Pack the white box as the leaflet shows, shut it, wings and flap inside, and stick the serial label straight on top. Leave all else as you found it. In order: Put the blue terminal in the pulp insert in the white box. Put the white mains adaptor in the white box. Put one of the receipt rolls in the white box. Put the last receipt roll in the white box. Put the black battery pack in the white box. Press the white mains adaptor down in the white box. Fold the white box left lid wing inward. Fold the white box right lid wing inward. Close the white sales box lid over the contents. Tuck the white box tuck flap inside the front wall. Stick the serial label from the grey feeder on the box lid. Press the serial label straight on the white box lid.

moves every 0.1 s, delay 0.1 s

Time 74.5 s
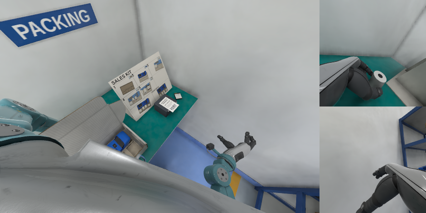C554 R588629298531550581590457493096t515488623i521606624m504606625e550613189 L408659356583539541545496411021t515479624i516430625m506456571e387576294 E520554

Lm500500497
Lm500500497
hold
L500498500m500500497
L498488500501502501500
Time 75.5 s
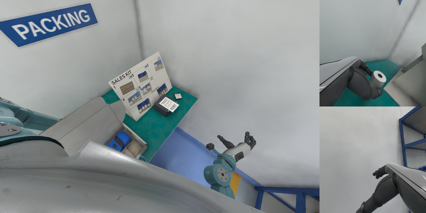C554 R588629298531550581590457493096t515488623i521606624m504606625e550613189 L406648355582545534537504407021t515479624i515430625m506456563e381564293 E520554

L494479494504513510500
L496482493504512509500
L498490495503508506500
hold
hold
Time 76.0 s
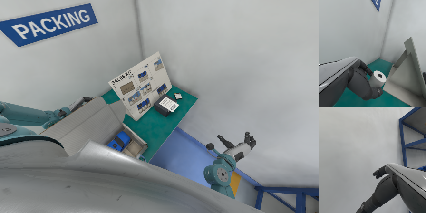C554 R588629298531550581590457493096t515488623i521606624m504606625e550613189 L403639352579557521515515402022t515479624i515430625m506455563e376554289 E520554

hold
hold
Lt500487497 B500500502
B499498510
B498496521
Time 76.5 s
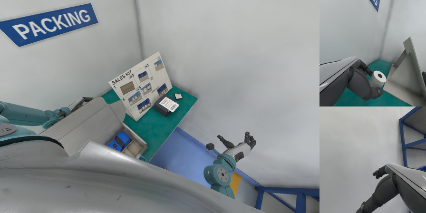C554 R588629298531550581590457493096t515488623i521606624m504606625e550613189 L403639352579557521515515402022t515479624i515430625m506455563e376554290 E520554

B497493532
B497491541
L500499500 B496490550
B495488558
B495487565
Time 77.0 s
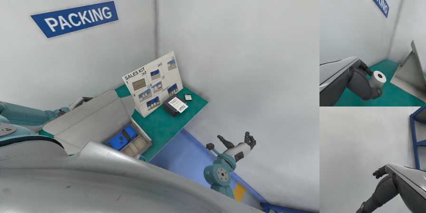C554 R588630298531551581590457493096t515488623i521606624m504606625e549613188 L403639352579557521515515402022t515479624i515430625m506455563e377554292 E520554

B495485570
B494485574
B494484576
B494484577
L500500500 B494484576
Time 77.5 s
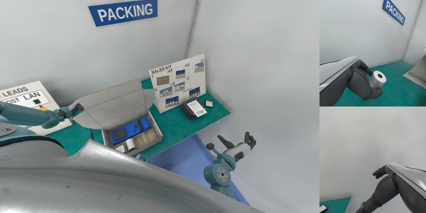C554 R588629298531550581590457493096t515488623i521606624m504606625e549613188 L403639352580557521515515402022t515479624i515430625m506455563e377554294 E520554

B494485574
B495486570
B495487565
B496488558
B496490549
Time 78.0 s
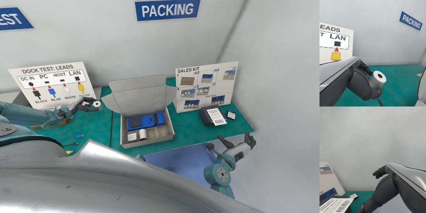C554 R588629298531550581590457493096t515488623i521606624m504606625e549613188 L403639352580557521515515402022t515479624i515430625m506455563e377554293 E520554

B497492540
B497494531
B498496521
B499498510
hold
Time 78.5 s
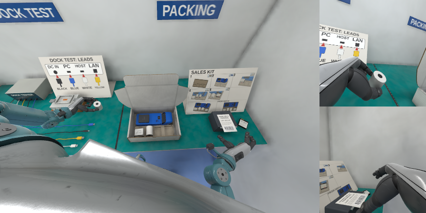C554 R588629298531550581590457493096t515488623i521606624m504606625e550613189 L403639352580557521515515402022t515479624i515430625m506455563e376554290 E520554

hold
hold
hold
L499493496502506505500
L498487492504512510500
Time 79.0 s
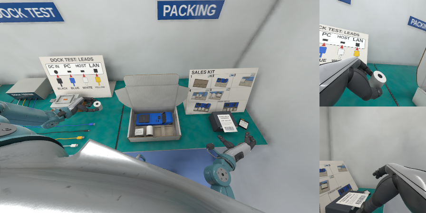C554 R588629298531550581590457493096t515488623i521606624m504606625e550613189 L403639352579558520514516402022t515479624i515430625m506455563e376554289 E520554

L499485489504515512500
L502487488504515512500
L507489489505514512500
L513491489505514512500
L519492489505514512500
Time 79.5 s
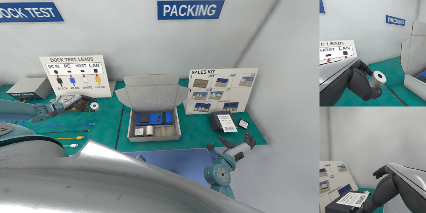C554 R588629298531550581590457493096t515488623i521606624m504606625e550613189 L404632346568573507484524404022t515479624i515430625m506455563e373546284 E520554

L523493489506514512500
L527494489506514512500
L531495489506513512500
L534495489506513512500
L537496489507513513500
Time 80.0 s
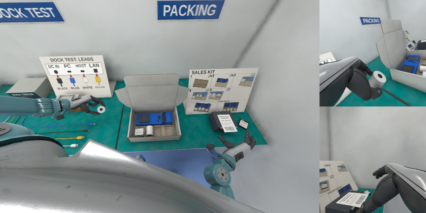C554 R588629298531550581590457493096t515488623i521606624m504606625e550613189 L418630339550587501455527415022t515479624i515430625m506455563e371539280 E520554

L540498488507513513500
L542498488506513513500
L544498489506513512500
L545500489507513512500
L547501488507512512500
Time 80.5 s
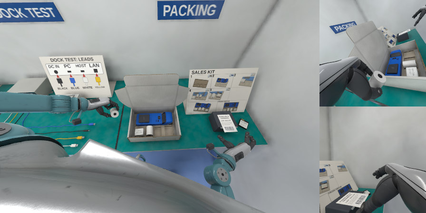C554 R588629298531550581590457493096t515488623i521606624m504606625e550613189 L439629333528596503430522432022t515479624i515430625m506455563e371538280 E520554

L548501489507512513500
L548502488507512513500
L548504488507513513500
L546506489507513513500
L545508489507512513500
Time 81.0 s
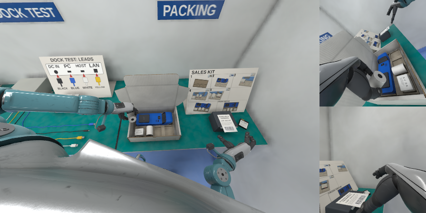C554 R588629298531550581590457493096t515488623i521606624m504606625e550613189 L464631327506599512412511454022t515479624i515430625m506455563e376550291 E520554

L544511489507512512500
L543513489507513513500
L541517490507513513500
L539521490506512513500
L536527490506512513500
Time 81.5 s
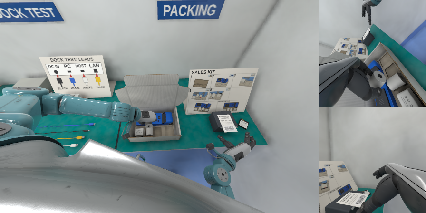C554 R588629298531551581590457493096t515488623i521606624m504606625e550613189 L486638322487596526403493476022t515479624i515430625m506455563e395572307 E520554

L532532491506513512500
L523534493505511510500
L514531495503507507500
L507519497502503504500
L502506499501501501500
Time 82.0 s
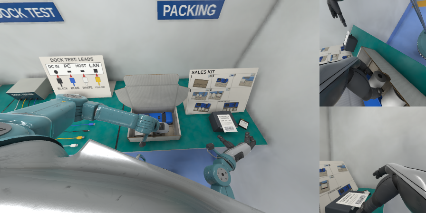C554 R588629298531551581590457493096t515488623i521606624m504606625e550613189 L499655318475589538403476492022t515479624i515430625m506455563e418588312 E520554

L500501500
L500500500
hold
hold
L500502500
L500505499500499499500
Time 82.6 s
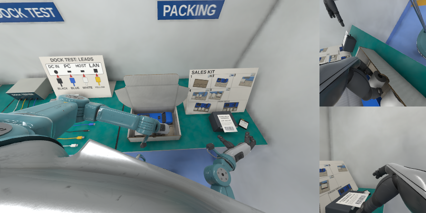C554 R588629298531550581590457493096t515488623i521606624m504606625e550613189 L499655318475589538403476492022t515479624i515430625m506455563e418588311 E520554

L500506499
L500506500
L500507500
L500507500
L500504500
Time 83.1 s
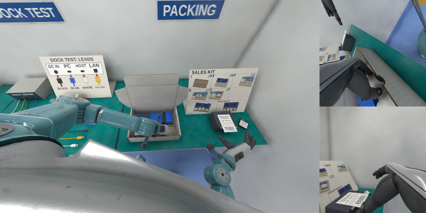C554 R588629298531550581590457493096t515488623i521606624m504606625e550613189 L499659318476589538403477491022t515479624i515430625m506455563e419589310 E520554

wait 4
Lt500493499i501506499
Lt500499500i500501500
Lt500501500i500499500
Lt500501500i500498500
Lt500501500i500497500
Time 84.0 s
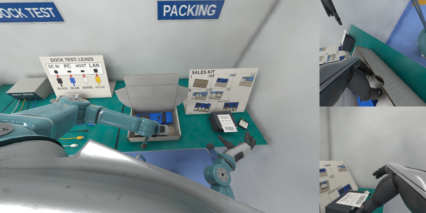C554 R588629298531550581590457493096t515488623i521606624m504606625e550613189 L499659318476589538403477491024t514481624i514430625m506455563e419590310 E520554

Lt500502500i500496500
Lt500503500i500494501
Lt500503500i500493501
Li500492501
Lt500501500
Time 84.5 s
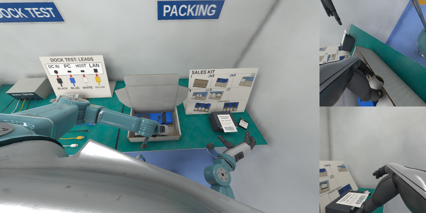C554 R588629298531550581590457493096t515488623i521606624m504606625e550613189 L499659318476589538403477491028t514484624i515428625m506455563e419590310 E520554

Lt500499500i500492500
L500502500i500492500
Li500492500
Li500492501
hold
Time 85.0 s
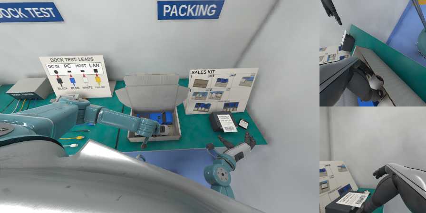C554 R588629298531550581590457493096t515488623i521606624m504606625e550613189 L499659318476589538403478491029t514484624i515425624m506455563e419590310 E520554

hold
L499489501t500505500i500486500m500501505
L498475503499499500500t500510500i501478499m500501506
L494464508497500498500t501512500i501486499m500500506
L488459513496500496500i501497500m500500506
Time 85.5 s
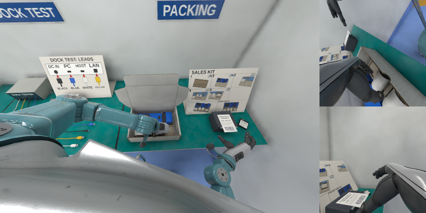C554 R588629298531550581590457493096t515488623i521606624m504606625e550613189 L497650319477590536403479491047t515492624i515406624m506456568e415585312 E520554

L486456517496501495500i500504501m500500505
L486457519496502495500m500500504e474464507
L486458522496503494500m500500502
L485461525497504494500
L485466530498506494500
